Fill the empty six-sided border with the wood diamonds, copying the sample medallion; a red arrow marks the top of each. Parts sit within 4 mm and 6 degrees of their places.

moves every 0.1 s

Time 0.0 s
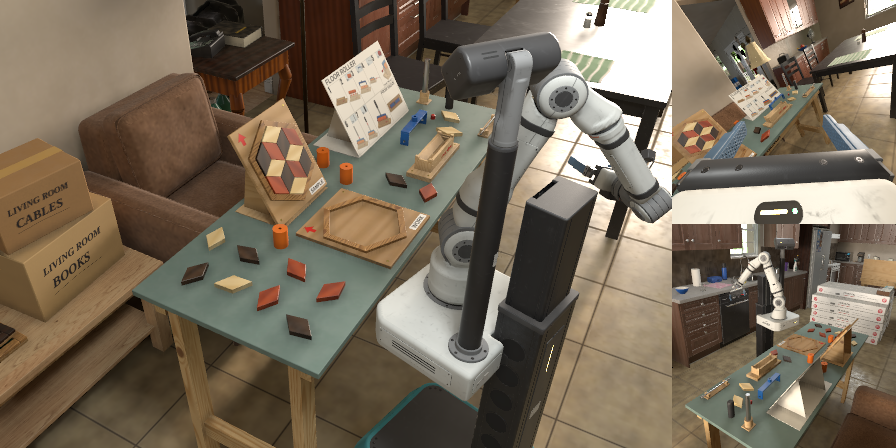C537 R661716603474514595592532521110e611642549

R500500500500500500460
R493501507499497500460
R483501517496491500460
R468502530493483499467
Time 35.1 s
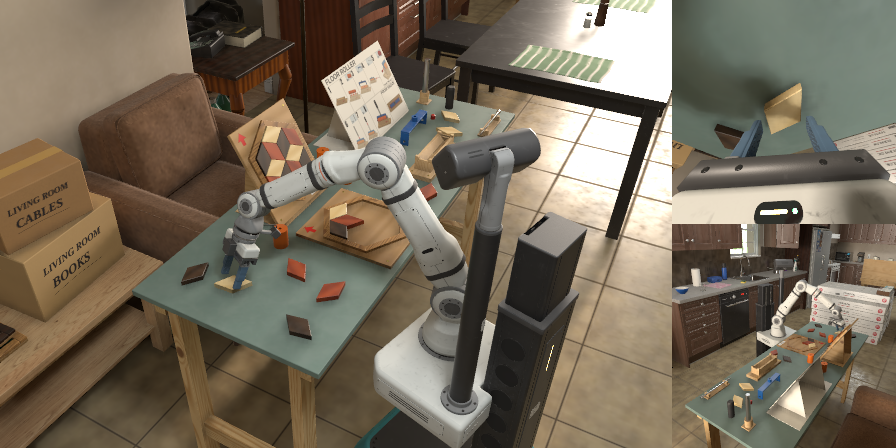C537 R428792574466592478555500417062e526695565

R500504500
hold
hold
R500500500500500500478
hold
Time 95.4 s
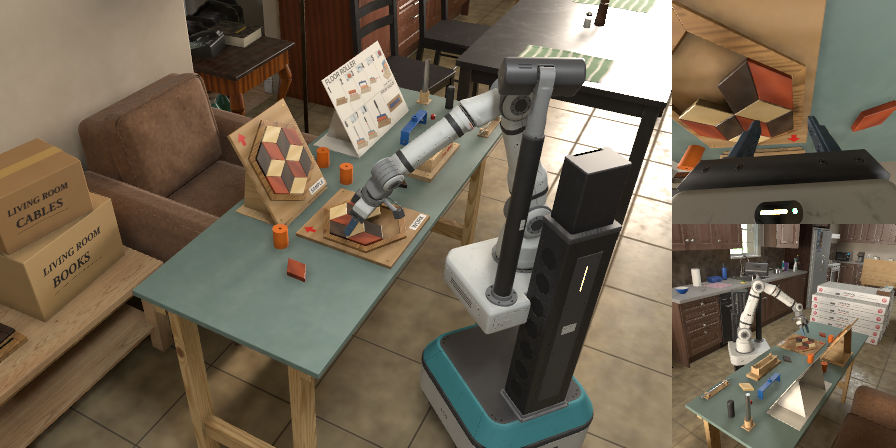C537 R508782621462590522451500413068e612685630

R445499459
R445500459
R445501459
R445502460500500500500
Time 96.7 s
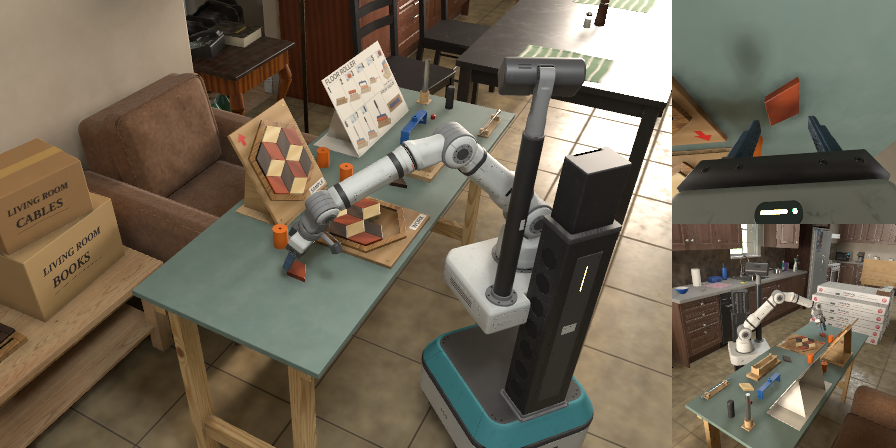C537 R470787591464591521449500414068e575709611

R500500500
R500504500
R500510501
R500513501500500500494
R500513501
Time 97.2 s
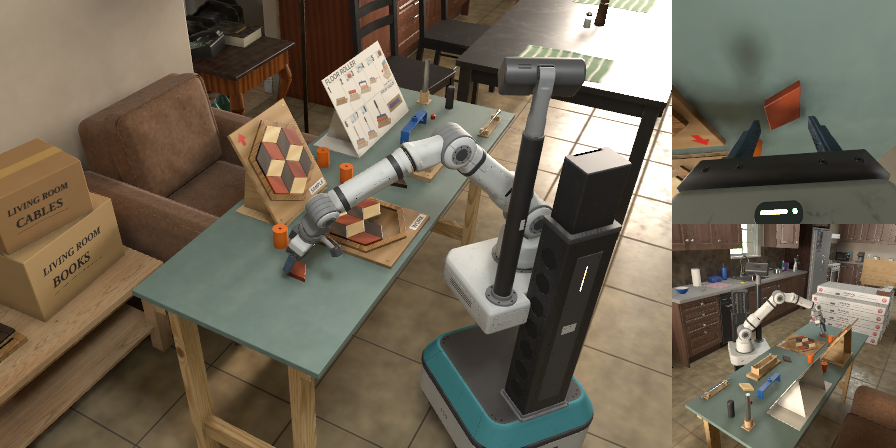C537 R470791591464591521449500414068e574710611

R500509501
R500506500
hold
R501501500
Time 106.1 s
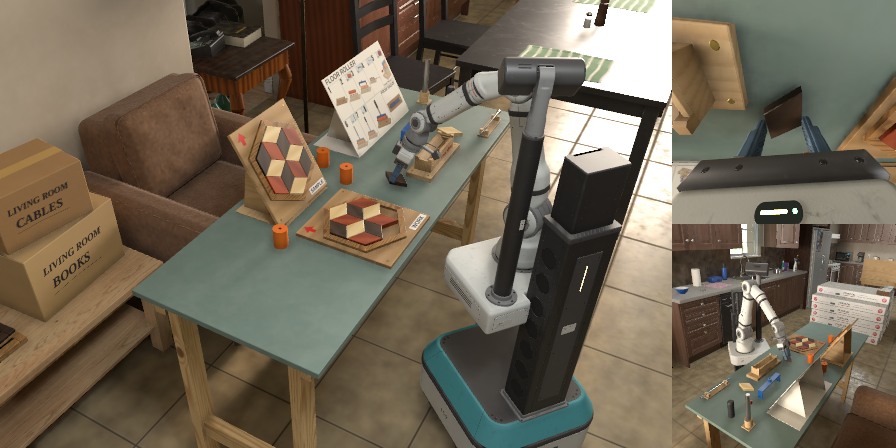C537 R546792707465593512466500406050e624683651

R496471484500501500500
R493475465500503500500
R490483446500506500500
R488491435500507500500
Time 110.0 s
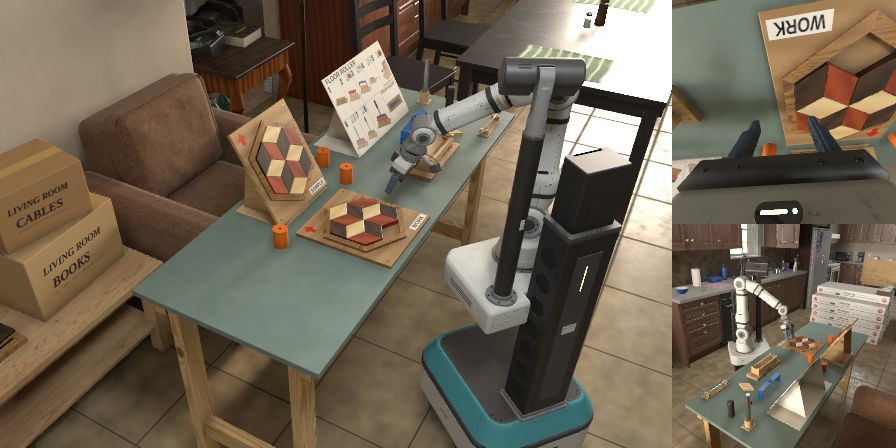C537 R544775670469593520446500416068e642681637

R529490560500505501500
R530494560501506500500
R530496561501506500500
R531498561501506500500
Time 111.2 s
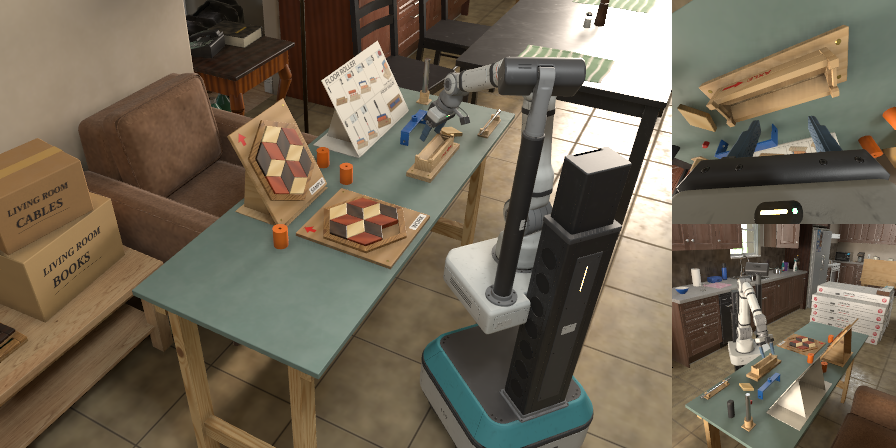C537 R579772743472592527429499429068e634682649

R531503561501506500500
R530504561502506500500
R530505560502506500500
R529507557501505500500
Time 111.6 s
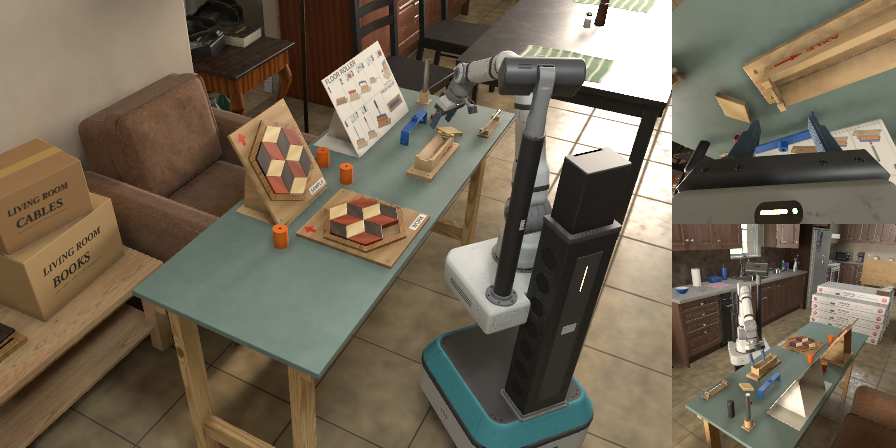C537 R590773767474592530424500435068e631685665

R527508555501505500500
R526513555501505500500
R526519553501505500500
R520525539501504500500
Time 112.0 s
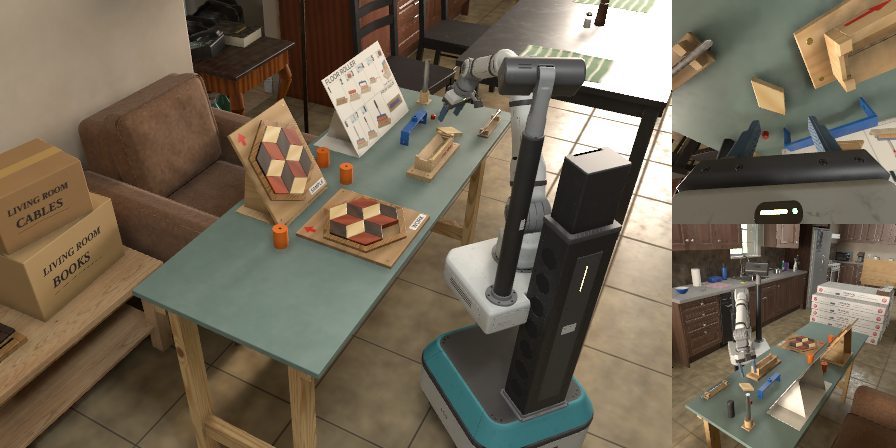C537 R601779789475591532420500440068e631692682

R511528522
R504522508501501500500
R501515503
R500507500
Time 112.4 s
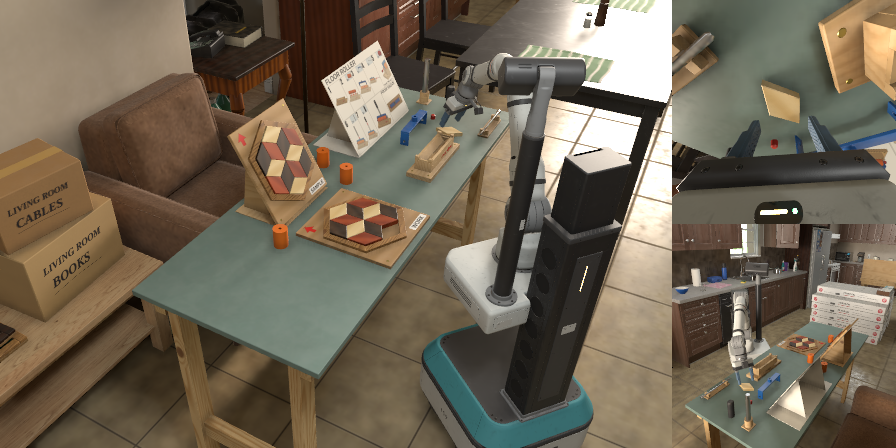C537 R602787793476591533419500441068e631696690

hold
hold
hold
R500505500
R500511500499500499494
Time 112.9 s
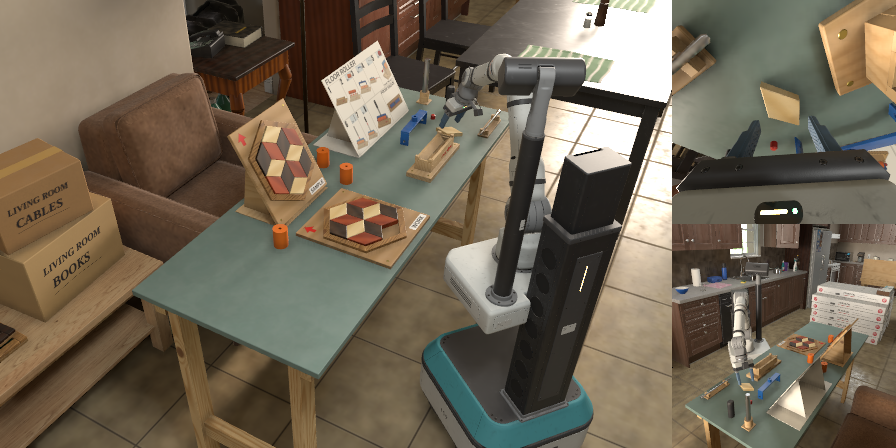C537 R602789792476591533419500441068e631696690

R500514500
R500511500
R500507500
R500504500
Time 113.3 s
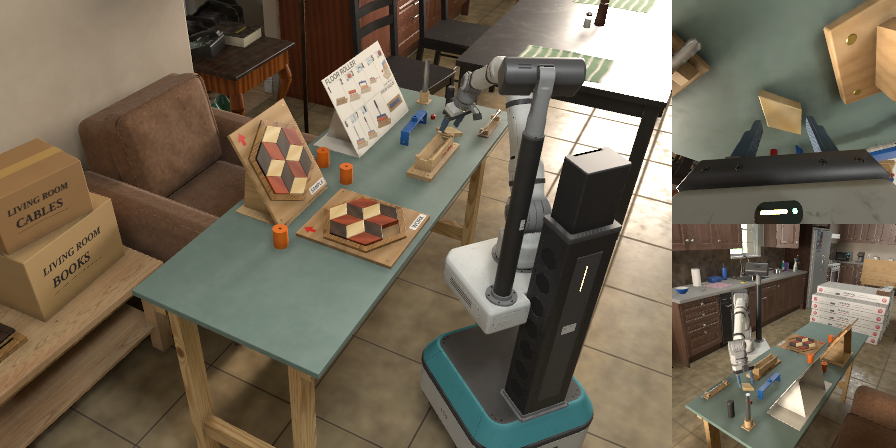C537 R602793793477592533419500441062e631697692

hold
hold
R500499500500500500478
hold
hold
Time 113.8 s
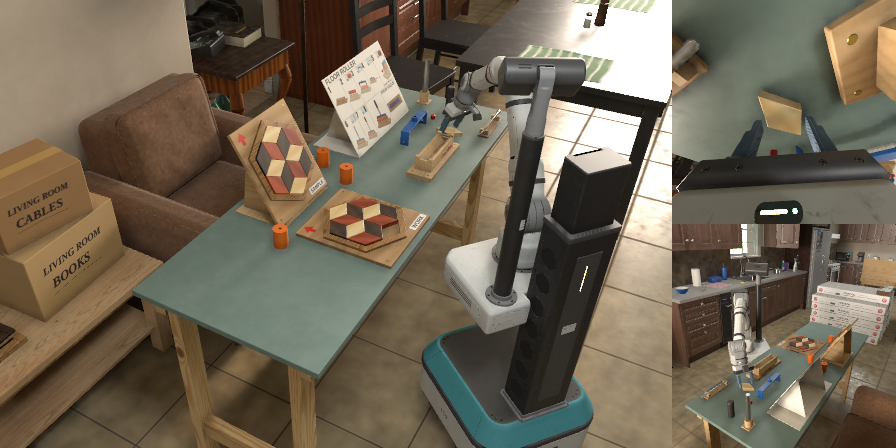C537 R602793793477592532419500441056e630698692

R500500500
hold
hold
hold
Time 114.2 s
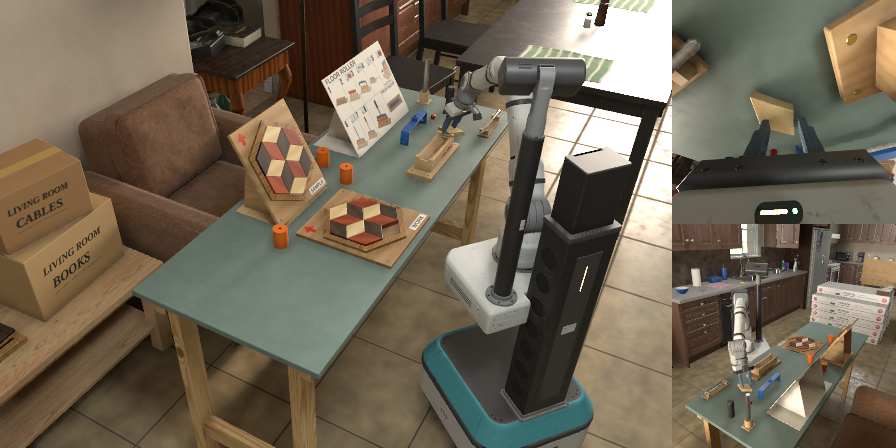C537 R602793793477592533419500441040e630698692

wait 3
R500495500500500500528
R500490500
R500486500
R500487500
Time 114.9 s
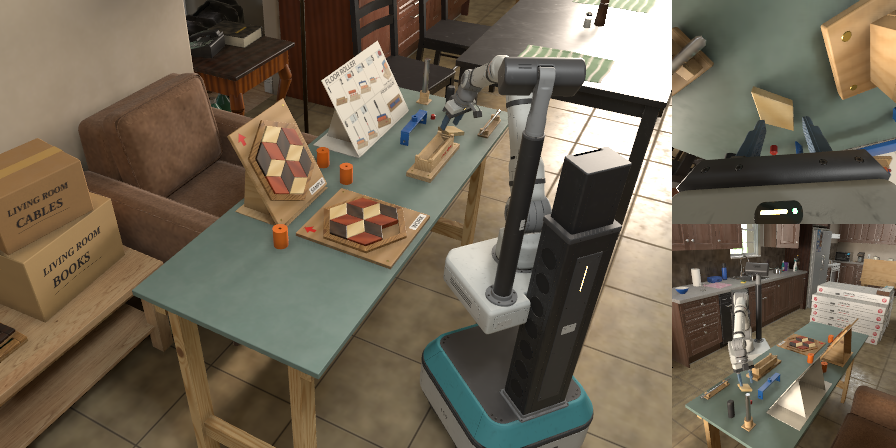C537 R602790793477592533419500441057e631697691

R500491500
R500495500
R500498500
hold
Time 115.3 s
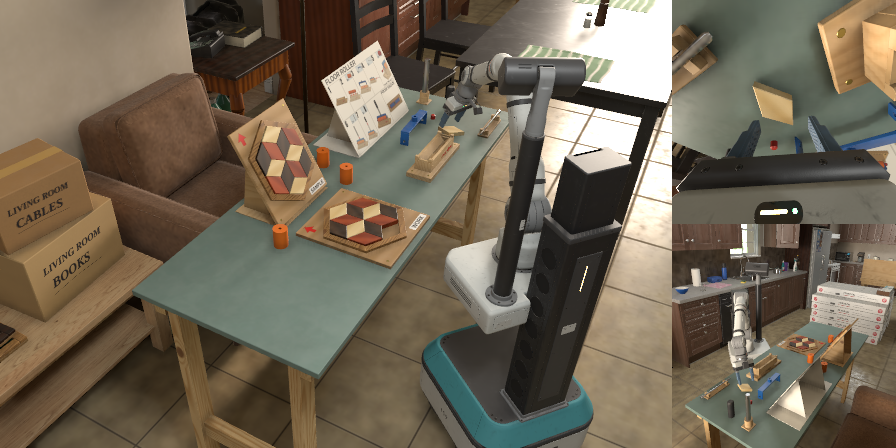C537 R602787793477592533419500441068e631696690

hold
R502503502500500501500
R505507504
R506509505
R504508504500500500494
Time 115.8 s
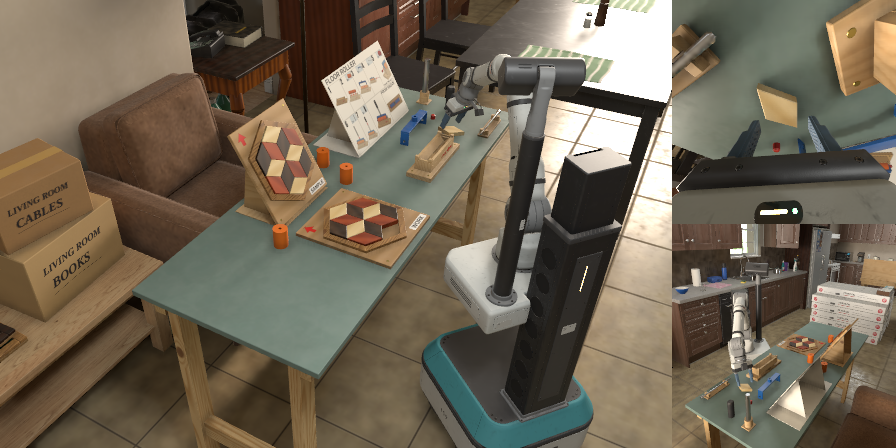C537 R604789794476591533419500441068e631697692

R502509502
R501510500
R500507500
R500504500
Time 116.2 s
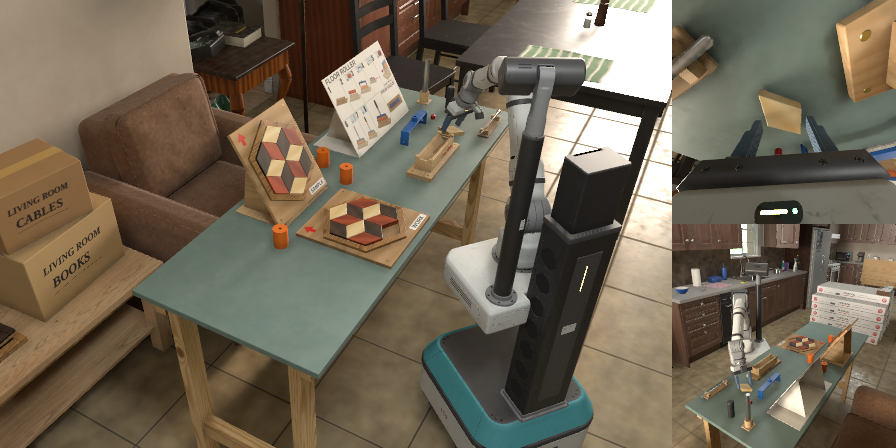C537 R604793795476591533419500441062e631698693

hold
hold
hold
R500500499500500500478
hold
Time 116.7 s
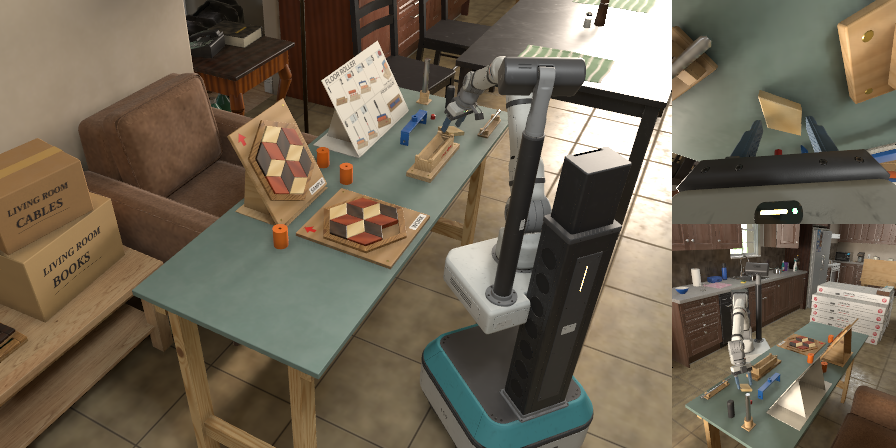C537 R604793794476591533419500441062e631698693

R500499500
hold
hold
hold
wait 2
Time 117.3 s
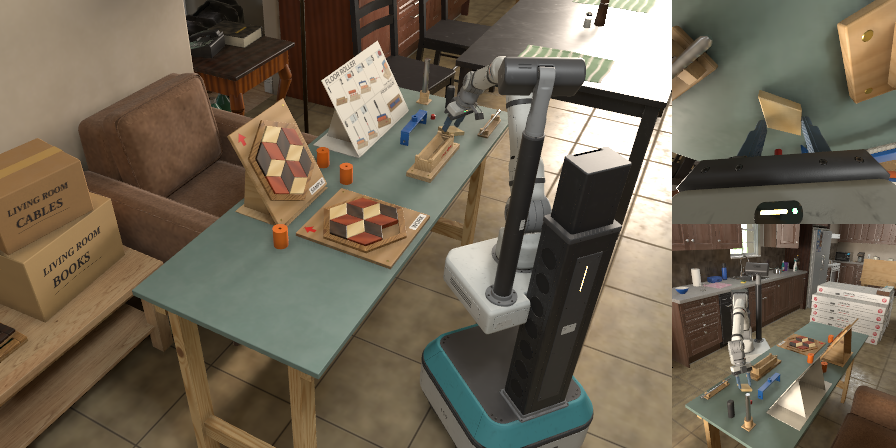C537 R604793795476591533419500441050e631698693

R500494499
R500487499
R499474499
R498463497501499500500
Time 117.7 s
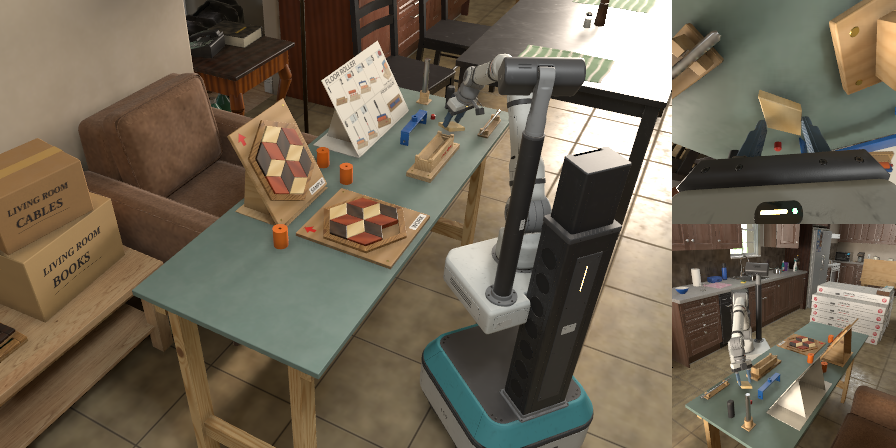C537 R604786794476591533419500441050e632697691

R493453485500496500500
R487450471500493500500
R480457456500489500500
R476470445500485500500
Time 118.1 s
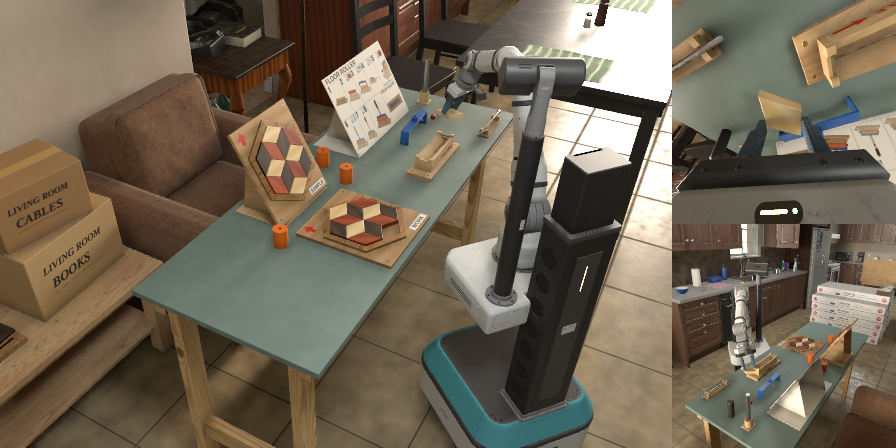C537 R598769781473591530426501432050e632690678

R473481438499483501500
R472487436499483501500
R471491435499483500500
R471493434500482500500
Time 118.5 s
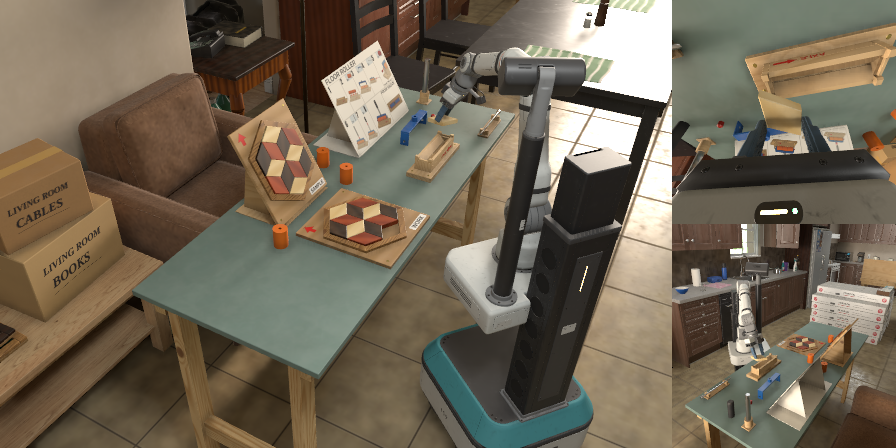C537 R587764755466591523444500417050e634683659

R471494434500482500500
R472496434499483501500
R471497434499483500500
R472498435499482500500
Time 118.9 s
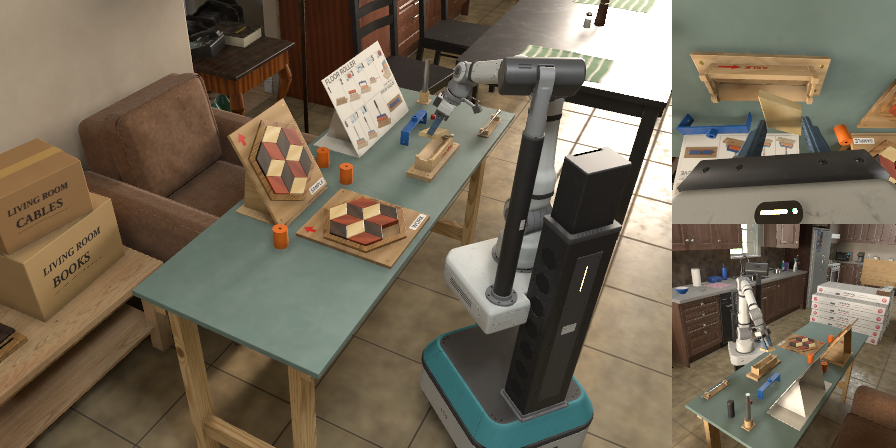C537 R577762728462591515465501406050e638681642

R472499434499482500500
R472500434499482501500
R471500434499482501500
R471500434499483500500
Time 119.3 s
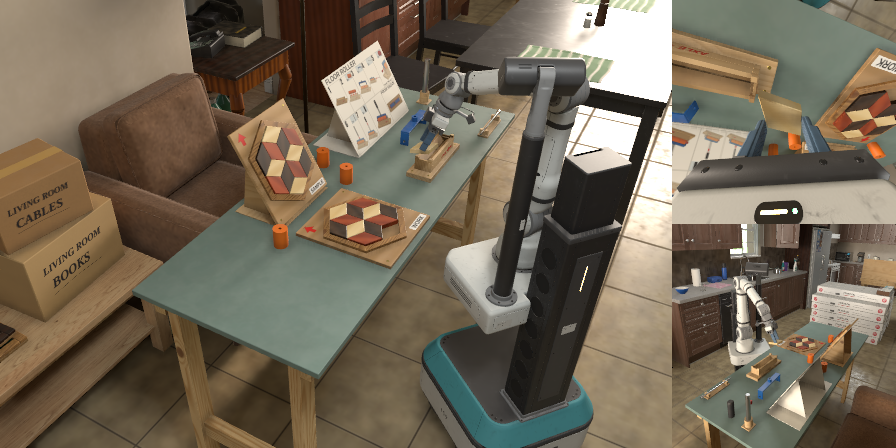C537 R566762702459591505489500401050e645681631

R471501434499483500500
R472502434500482500500
R472503435500482501500
R472504435499482501500
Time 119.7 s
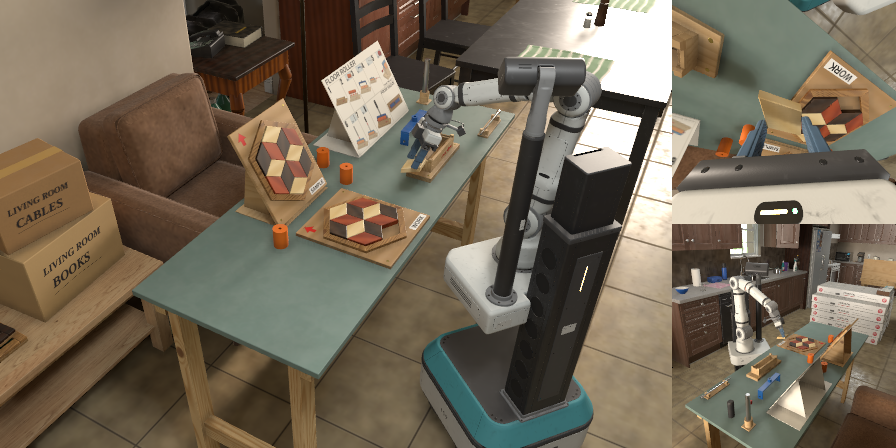C537 R555763675459591495513501401050e652682628

R472506434499483500500
R472508434499483500500
R472511435499483500500
R473515437499483500500
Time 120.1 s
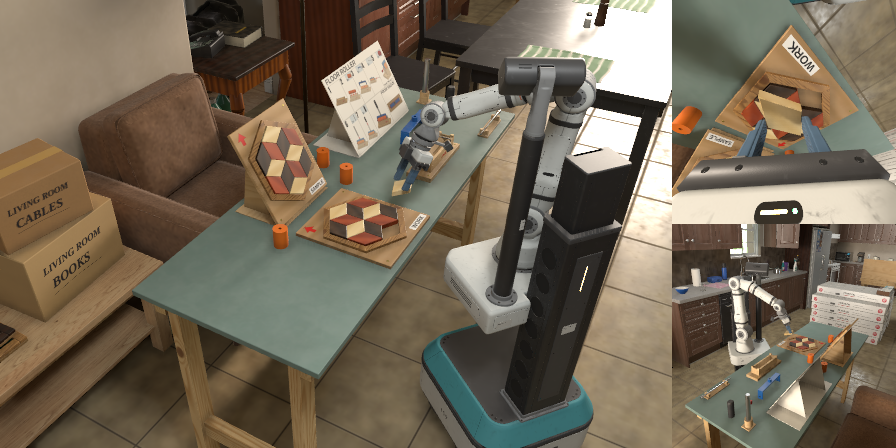C537 R545766649462591486536500407050e652681633

R474525441499484501500
R478535449499486501500
R486539467499491500500
R494535484499496500500
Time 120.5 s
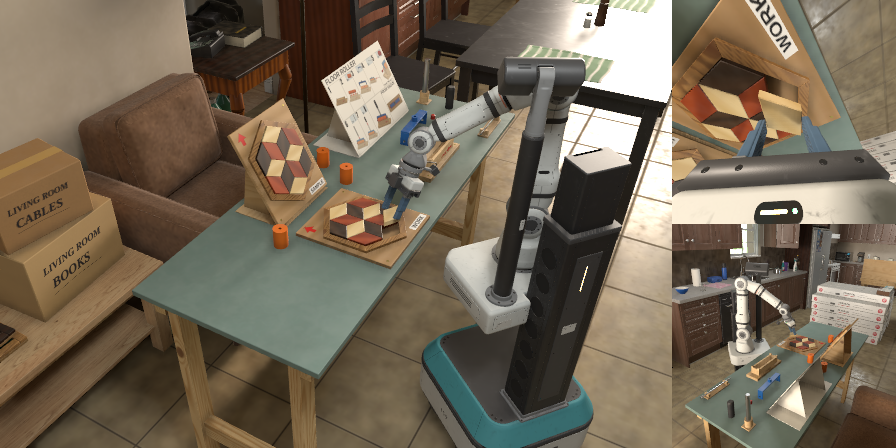C537 R538779632465591479551500414050e641681637

R498526495
R499516499
R500507500
hold
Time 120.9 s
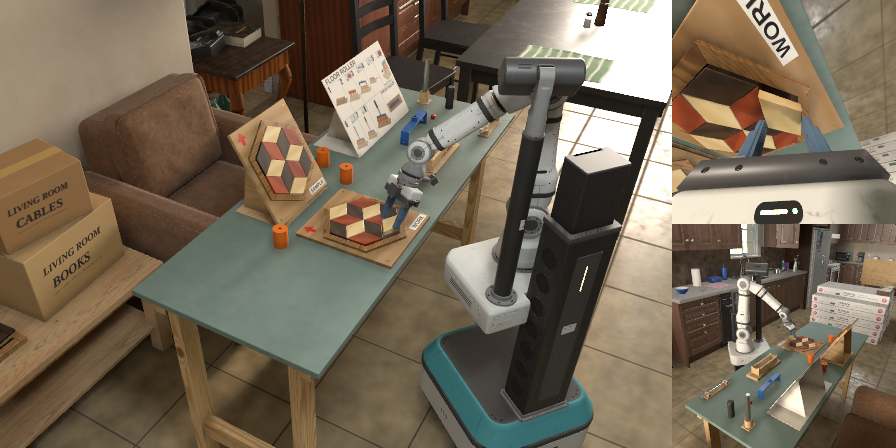C537 R538785631465591479551500414050e636681637

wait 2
R499501501
R499503501501499500500
R499505500
R500505500
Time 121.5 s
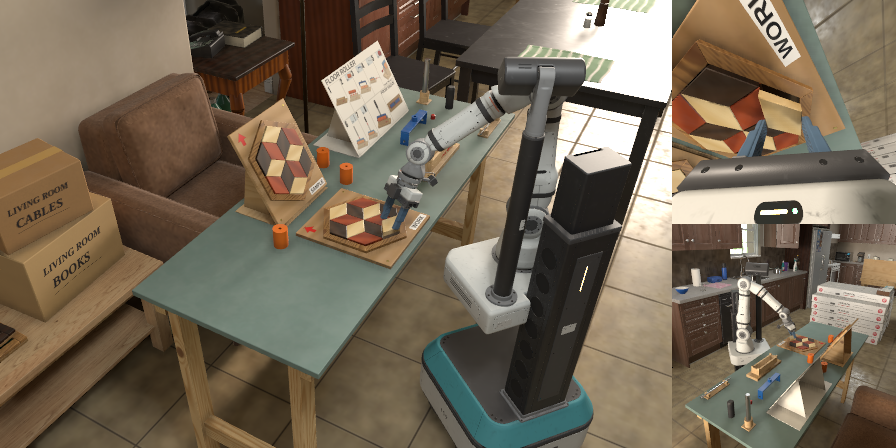C537 R538786631465591479551500414050e635681637

R500505500
R500505501
R500505501
R500504501
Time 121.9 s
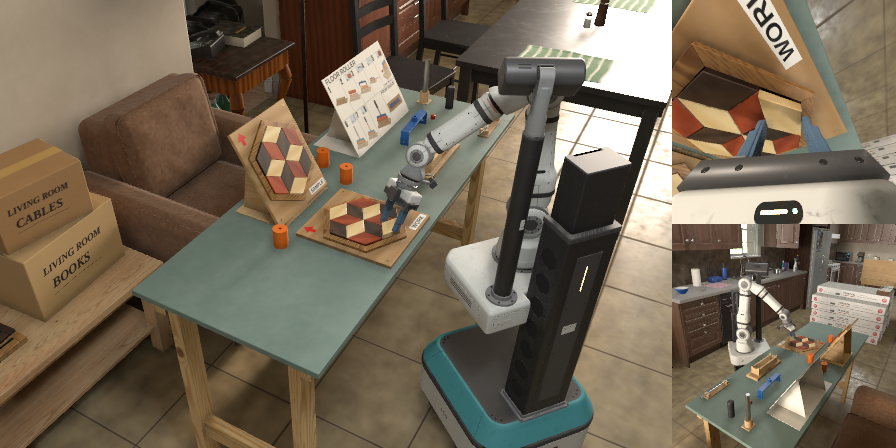C537 R537788631465591479551500414050e633681638

R500504500
R500504500
R500503500500500499510
R500501500500500499508
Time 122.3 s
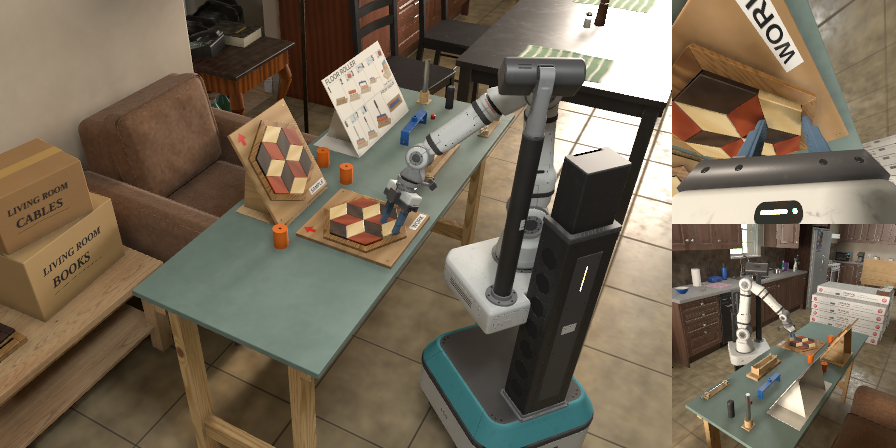C537 R537790631465591479551500414050e632681638

R500500500500500500500
R500500500
hold
hold
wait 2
